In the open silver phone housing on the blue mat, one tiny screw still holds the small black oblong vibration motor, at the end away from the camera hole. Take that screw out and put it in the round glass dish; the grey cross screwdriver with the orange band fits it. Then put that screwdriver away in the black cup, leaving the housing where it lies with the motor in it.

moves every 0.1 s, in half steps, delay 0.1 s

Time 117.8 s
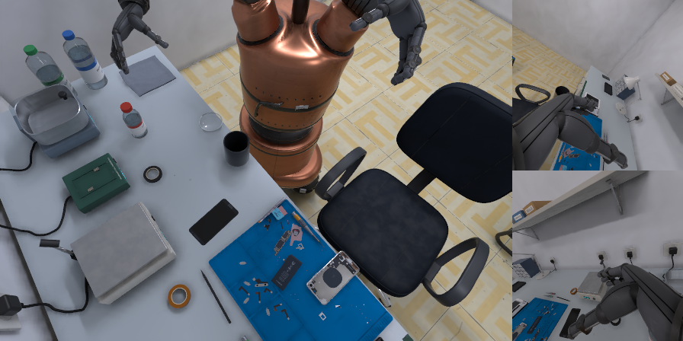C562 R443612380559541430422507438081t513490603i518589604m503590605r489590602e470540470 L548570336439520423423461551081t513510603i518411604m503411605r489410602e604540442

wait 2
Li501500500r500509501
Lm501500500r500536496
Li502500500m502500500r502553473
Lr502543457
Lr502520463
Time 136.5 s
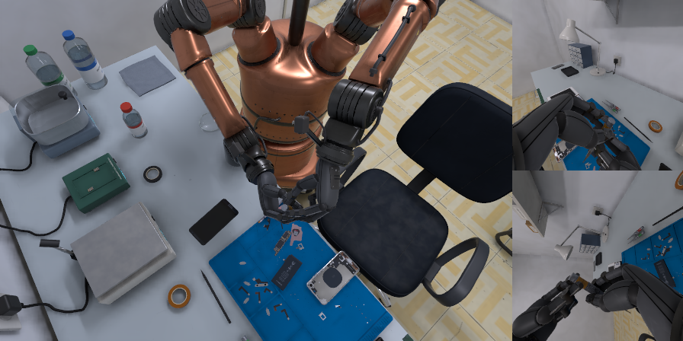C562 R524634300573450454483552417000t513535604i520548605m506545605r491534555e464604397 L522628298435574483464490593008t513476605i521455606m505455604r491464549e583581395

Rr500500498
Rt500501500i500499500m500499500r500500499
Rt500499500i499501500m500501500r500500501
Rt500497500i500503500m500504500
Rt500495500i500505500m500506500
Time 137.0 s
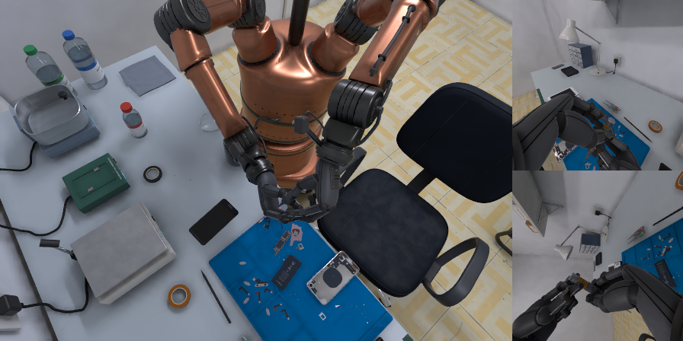C562 R524634300573450454483552417000t513535604i520548606m506544605r491534553e464604397 L522628298435574483464490593008t513476605i521455606m505455604r491464549e583581395

Rt500490500i500510500m500510500r500500501
Rt500491500i500507500m500509500
Ri500503500r500500501
Rt500496500
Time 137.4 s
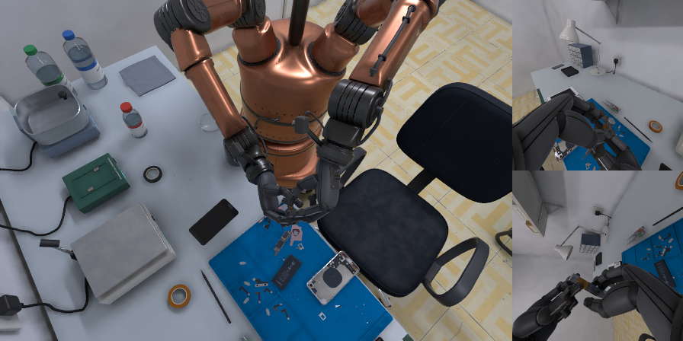C562 R524634300573450454483552417016t513526604i520556605m506554605r491534555e464604397 L522628298435574483464490593008t513475605i521456606m505455605r491464549e583581395

hold
hold
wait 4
R498500502499500504500
R494502501495500511500
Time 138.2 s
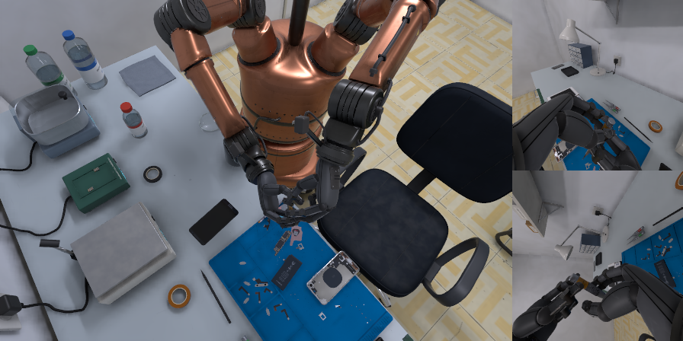C562 R524634300573450454483552417021t513522604i520556605m506556605r491534555e464604397 L522628298435574483464490593008t513475605i521456606m505455605r491464549e583581395

R491500502492500517500
R491500502492500519500
R491500502492500519500
R491500502492498519500
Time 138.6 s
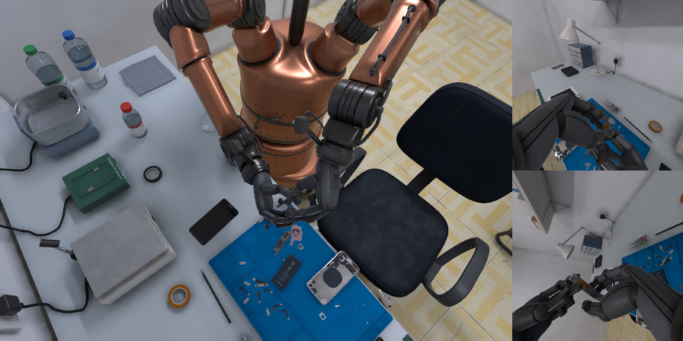C562 R523634300579457456477545414021t513522604i520556605m506556605r491534555e464602398 L522628298435574483464490593008t513475605i521456606m505455605r491464549e583581395

R491500502495498513500
R496500501498500508500
hold
hold
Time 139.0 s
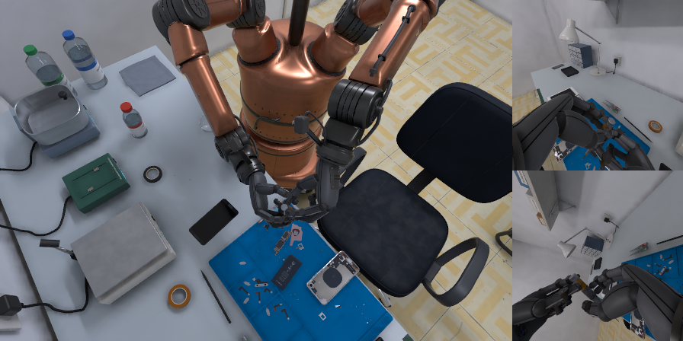C562 R522635300583463458473540412021t513522604i520556605m506556605r491534555e464601399 L522628298435574483464490593008t513475605i521456606m505455605r491464549e583581395

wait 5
Lt503489498
hold
hold
Rt500504500i500494500m500495500
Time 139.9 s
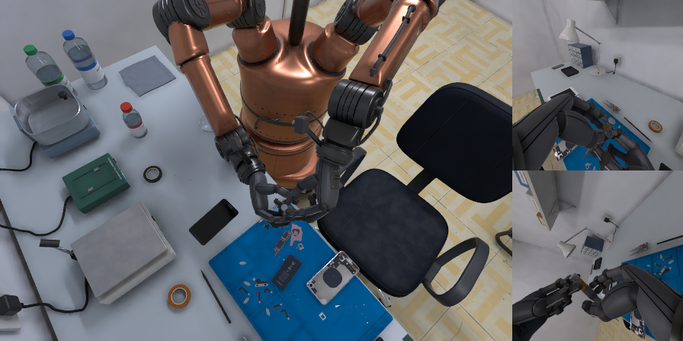C562 R522635300583463458473540413021t513522604i520556605m506556605r491534555e464601399 L522628298435574483464490593008t513475605i521455606m505455605r491464549e583581395

hold
Rt500504500i500494500m500495500
Rt500503500m500495500
Rt500503500i500499499m500495500
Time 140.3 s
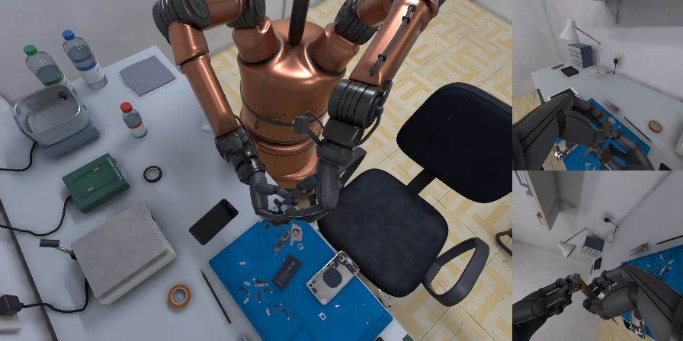C562 R522635300583463458473541413013t513526604i520551606m506552605r491534555e464601399 L522628298435574483464490593008t514475605i521455606m505455604r491464549e583581395

Rt500503500m500497500
Rt500502499i499497499m499499499
Ri499496500r500500499
Rr500500498 Lt501489497i497507498m500501500
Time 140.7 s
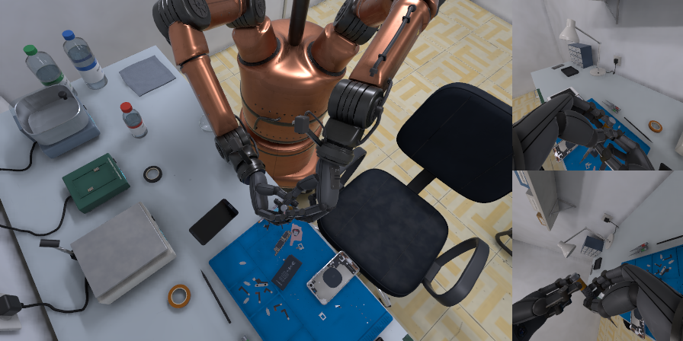C562 R522635300583463458473541413010t513527604i520550605m506550606r491534555e464601399 L522628298435574483464490593008t514475605i521455606m505455604r491464549e583581395

hold
hold
Rt500504499m500498499r500501498
Rt500505499
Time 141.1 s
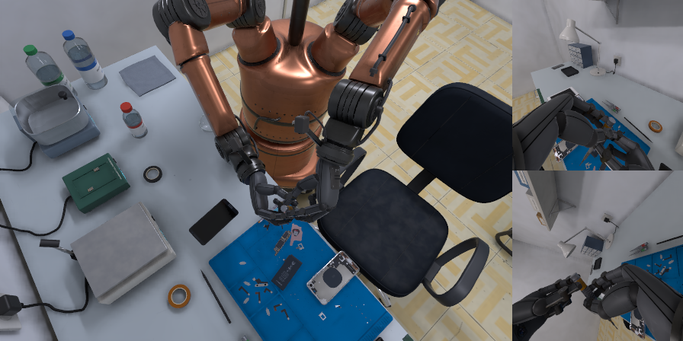C562 R522635300583463458473541413010t513527604i520549606m505549605r491534553e464601399 L522628298435574483464490593008t513475605i520455606m505455605r491464549e583581395

Ri500496498r500500498
Rr500500498
hold
Ri499496499
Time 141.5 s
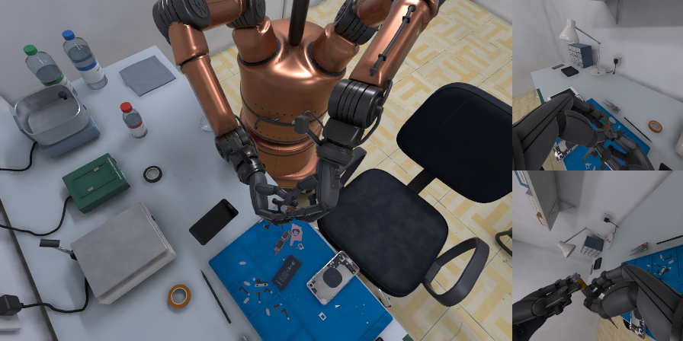C562 R522635300583463458473541413009t513527604i520549605m505549605r491535551e464601399 L522628298435574483464490593008t513475605i520455606m505455605r491464549e583581395

Lt500492498i498506498
Lt500497499i499502499m500501500
Lt500501500i500499500m500499500
Lt500503500i500497500m500496500
Lt500505500i500495500m500494500
Lt500509499i500484499m500488500r500501503
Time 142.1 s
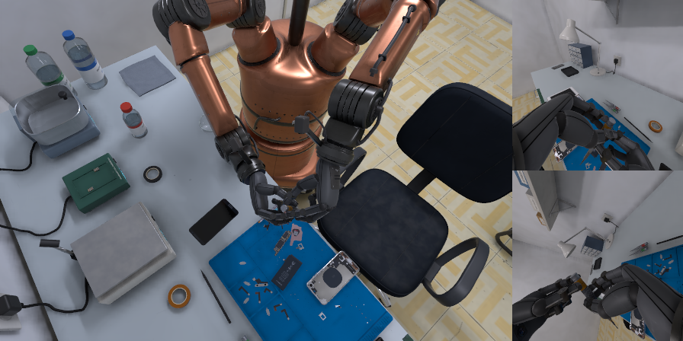C562 R522635300583463458473541413010t513527604i520549606m505549605r491535550e464601399 L522628298435574483464490593011t513477605i520453606m505454605r491464549e583581395

Lt500507499i500488499r500501504
Lt500501499i500493499r500501505
Lt500497500r500501504
hold
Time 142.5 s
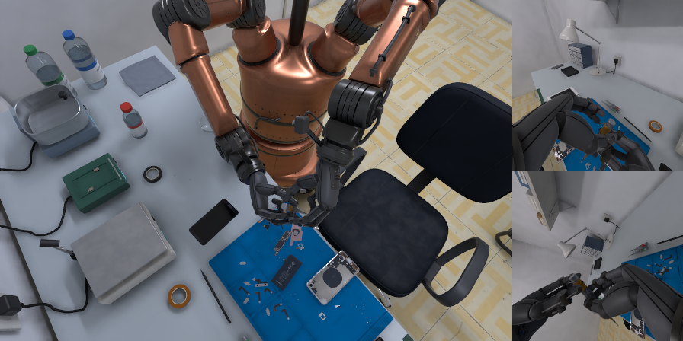C562 R522635300583463458473540413009t512527604i520549606m505549605r491535550e464601399 L522628298435574483464490593030t513484604i520441605m505443605r491465552e583581395

hold
hold
R498498500492502506500 L498498502497500485500
R498498498484506515500 L495496503494500470500
R497498497481506520500 L491496504494502464500e465500502
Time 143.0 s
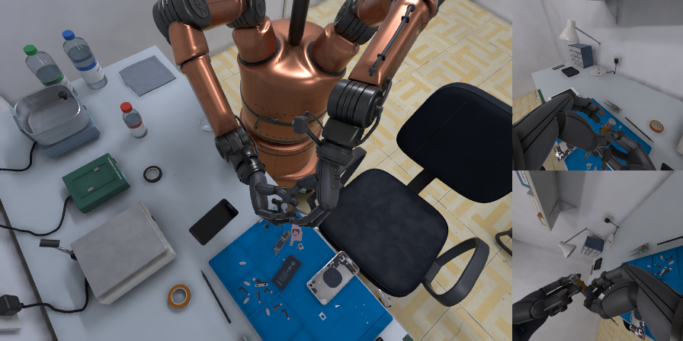C562 R522635300583463458472538412009t512527604i520549605m505549605r491535550e464601399 L523628298438577483464492593027t513481605i520441605m505442605r491466555e581580395

R496498499481506520500 L493496505494502462500e467502501
R497500497483506521500 L495498503494502462500
R497500497483506521500 L493498505494502462500
R497498497481506520500 L493498505494502462500
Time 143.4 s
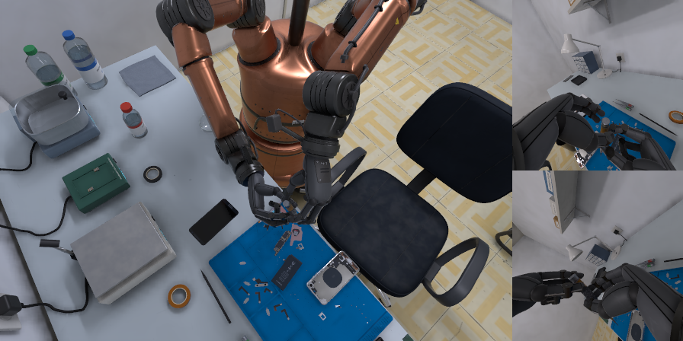C562 R521635300586469459464523409009t512527604i520549605m505549605r491535550e466601398 L522628298459589480465504594027t513481605i520441605m505442605r491466555e574580396

R497498497482506518500 L493500505494502462500
R497498497483506519500 L493500503494502462500
R496496499483506521500 L493500505494500464500
R496496499481506520500e498506498 L493500505494500464500
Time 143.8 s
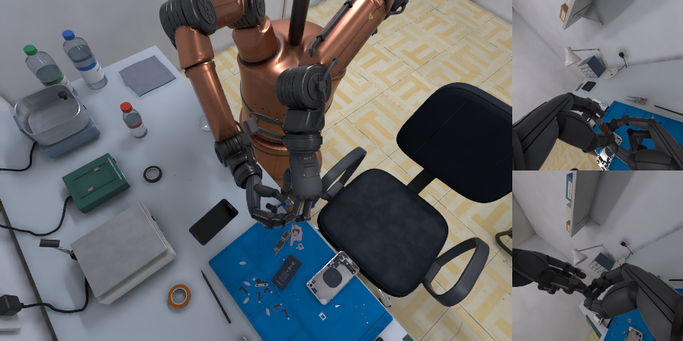C562 R520635299588478458457503410009t512527604i520549605m505549605r491535550e468602397 L521628299488597477471519594027t513481605i520441605m505442605r491466555e565582396

R496498499483504519500 L495500505496502464500
R498498500490502510500 L495502503497502477500
R502498500
hold
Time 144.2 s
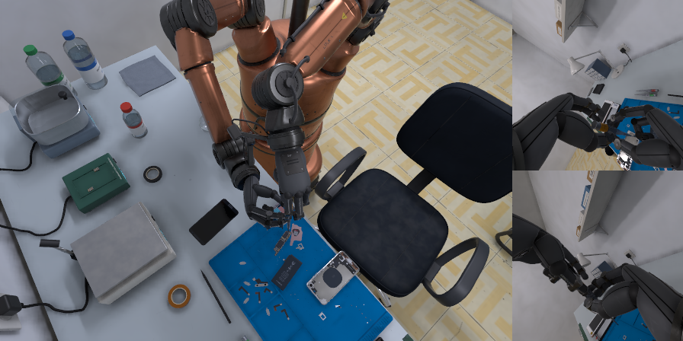C562 R519634298589484457455487412009t512527604i520549605m505549605r491535550e468603396 L521629299511596474477528593027t513481605i520441605m505442605r491466555e557584397

hold
hold
L505496505500500502500
L508494508498500502500
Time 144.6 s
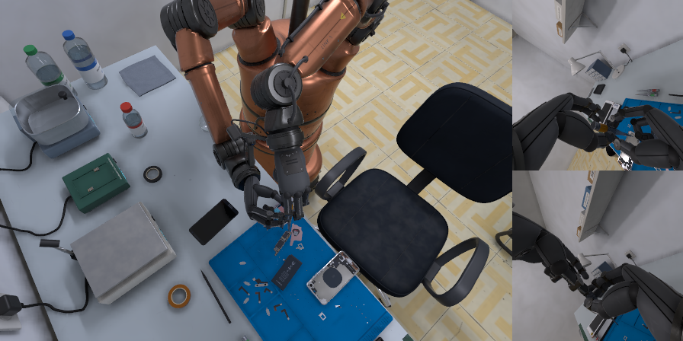C562 R520635298589484457455487412009t512527604i520549605m505549605r491535550e468603396 L521629300511596474477528593027t513481605i520441605m505442605r491466555e557584397

L505494507
hold
hold
hold
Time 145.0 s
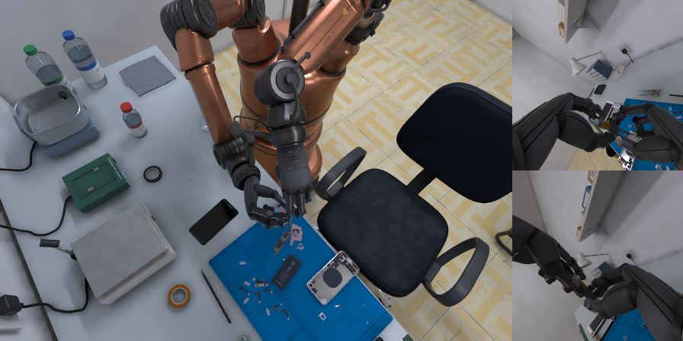C562 R520635298589484457455487412009t512527604i520549605m505549605r491535550e468603396 L521628301510596473477529593027t513481605i520441605m505442605r491466555e558582398

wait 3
L502496502498500502500
L501494504
L501496504498502500500
hold
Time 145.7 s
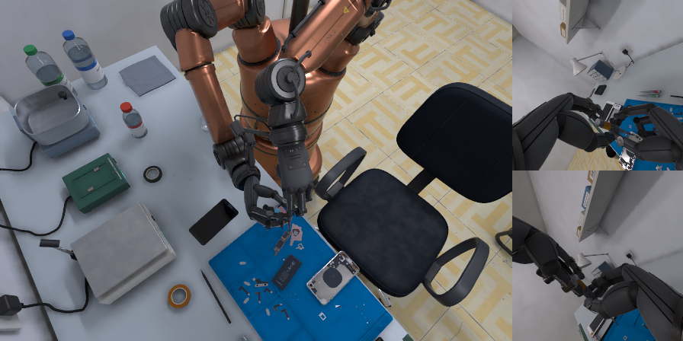C562 R520635298589484457455487412009t512527604i520549605m505549605r491535550e468603396 L522627301510595472477530592027t513481605i520441605m505442605r491466555e559582399

hold
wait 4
Lt500491500i498507500m499506500r501504501
hold
Lr500504502
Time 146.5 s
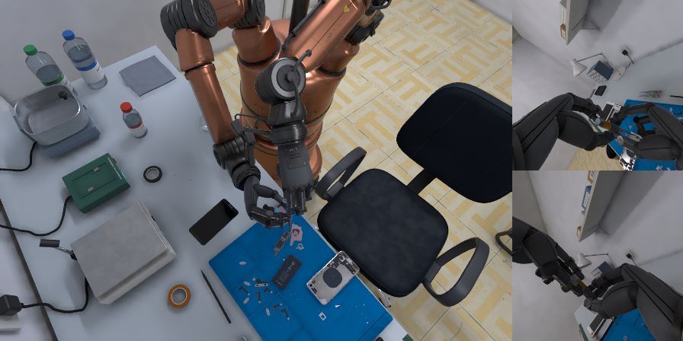C562 R520635298589484457455487412009t512527604i520549605m505549605r491535550e468603396 L522627301510595471477530593020t513477605i519444605m504445605r492469556e559581399

Li499502500r500503503
Lr500503503
Rt502506499m500499500 Lr501502504
Lr500502503
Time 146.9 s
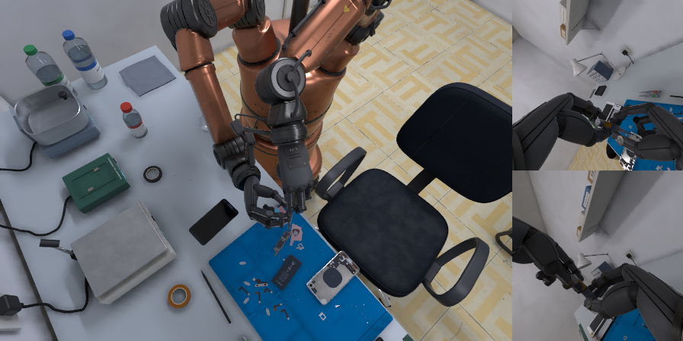C562 R520635298589484457455487412009t512527604i520549605m505549605r491535550e468603396 L522627301510595471477530593012t513472605i518448605m504448605r492473559e559581399

Lr500501502
Rt501504498
Rt501504499i499497499
hold
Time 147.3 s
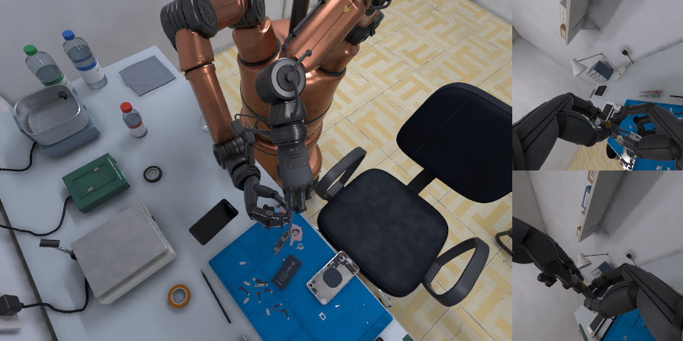C562 R520635298589484457455487412010t512527604i520549605m505550605r491535550e468603396 L522627301510595471477530593012t513472605i518448605m504448605r492474562e559581399

hold
Ri500498499 Lt500496500i500504500m499503501
hold
Lm500503500
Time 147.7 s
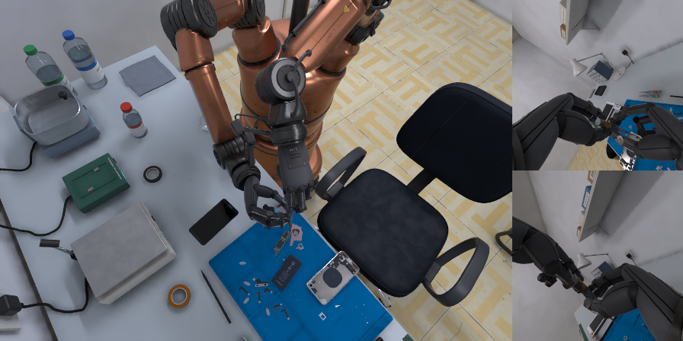C562 R520635298589484457455487412010t512527604i520549605m505549605r491535550e468603396 L522627301510595471477530593011t513472605i518448606m504448605r492474562e559581399

Lt500494499i500505499
R500498500 Lt500492498i500507498
Lt501490497i500509497
Lt501489497i499510496
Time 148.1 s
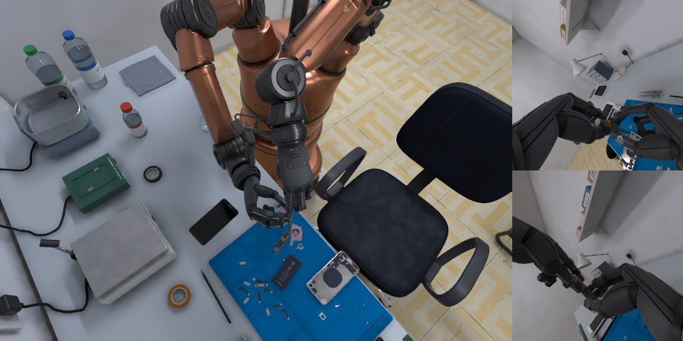C562 R520635298589484457455487412010t512527604i520549605m505549605r491535550e468603396 L522627301510595471477530593007t512469605i518450606m504451605r492474562e559581399

Lt501489496i498511495
Lt501488496i498511495
hold
hold
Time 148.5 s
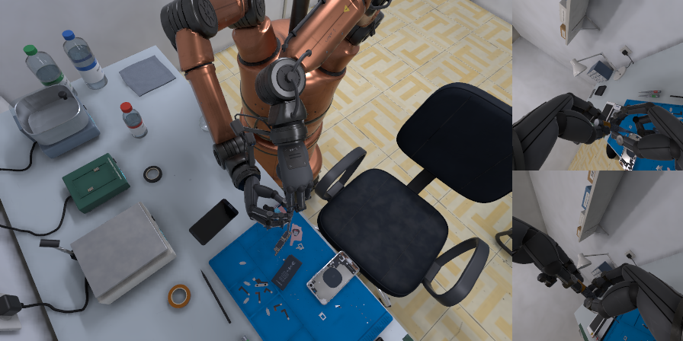C562 R520634298589484457455487412010t512527604i520549605m505549605r491535550e468603396 L522627301510595471477530593006t511469605i517450605m503451605r492474562e559581399

Rt501502500i500499500m500499500
Rt501500500i500501500m500499500
Rt500498500i500502500m500502500
Rt500496500i500504500m500505500 Lt501498500i502501501
Rt500491500i500510500m500511500r500500501 Lt501497499i502502501m500501500
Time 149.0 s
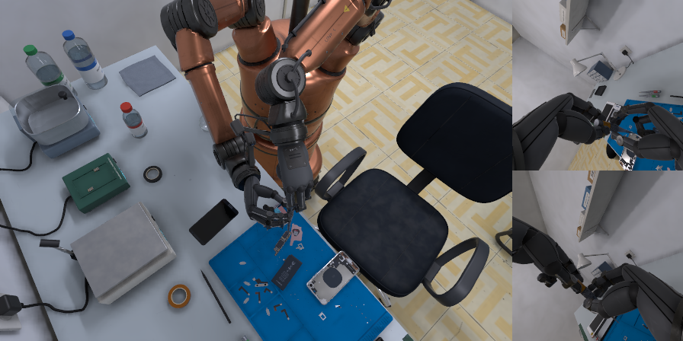C562 R520634298589484457455487412011t512526605i520549605m505550606r491535550e468603396 L522627301510595471477530593006t511469605i517450605m503451605r492474562e559581399

Rt500493500m500509500r500499503 Lt502496498i502503500
Rr500499504 Lt502494498i500506499m500503500
Rt501499500 Lt502493497i499507497m500503499
Ri500501500r500500502 Li498505498
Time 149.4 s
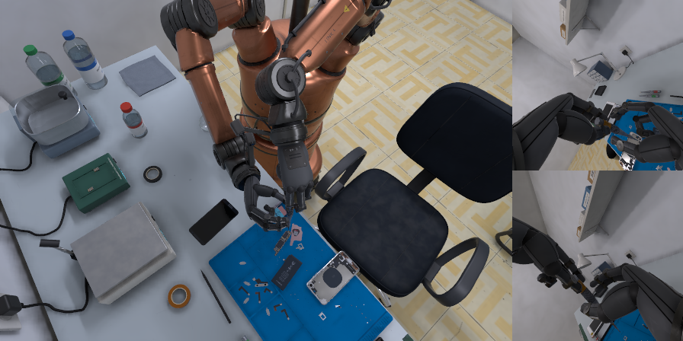C562 R520634298589484457455487412029t512518605i520559605m505560605r491534553e468603396 L522627301510595471477530593006t512469604i520450607m503451606r492474562e559581399

hold
Rr500500501
hold
hold
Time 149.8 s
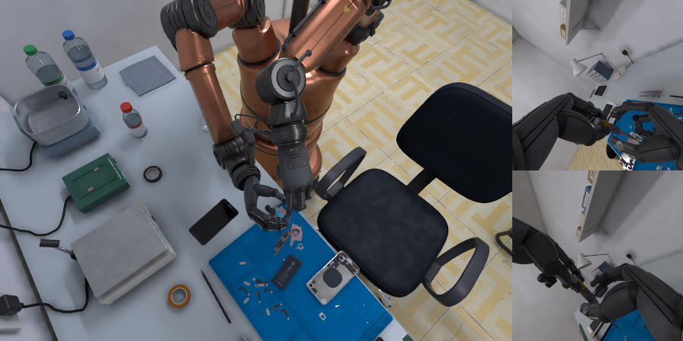C562 R520634298589484457455487412030t513518605i520560605m505560605r491534555e468603396 L522627301510595471477530593006t512469604i518450606m503452605r492474562e559581399

R484502509
R467502517500502502500
R457498527500504500500
R454492533500506500500 L504500499
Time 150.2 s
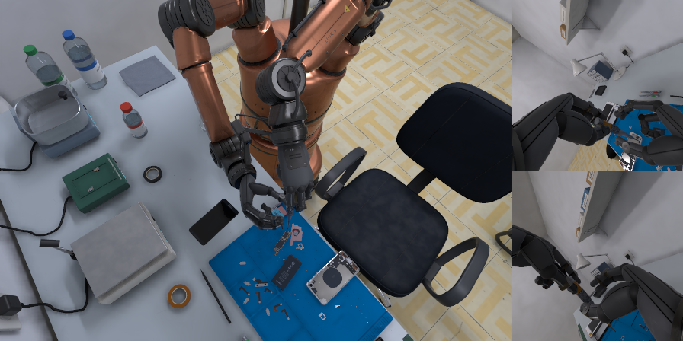C562 R516635300589484457455487412030t513518605i520560605m505560605r491534555e466602397 L522627301510595471477530593006t512469604i518450606m503452605r492474562e559581399

R448484540500508500500 L534514485504504501500
R440476548500512500500 L568530472510508500500
R434470555500514500500 L586540466512512501500
R429468560500516500500 L586540466512512503500
